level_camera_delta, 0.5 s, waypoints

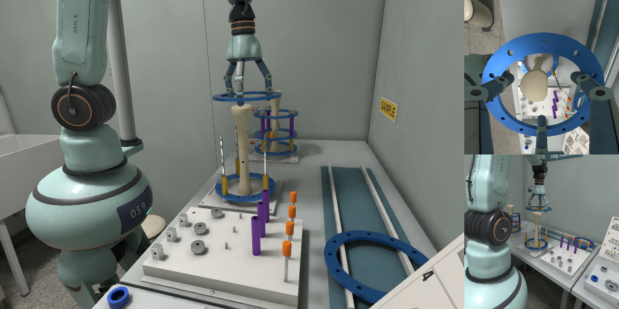R 33 78 693, 0 100 0, 70 0 -72, 105, tips 0 -58 148, 53 31 151, -53 31 150. Base. Camera 349, -2 33 94, 100 6 0

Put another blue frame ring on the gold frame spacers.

R483540504500500501537t500456485i546527472m454527473 B500500500
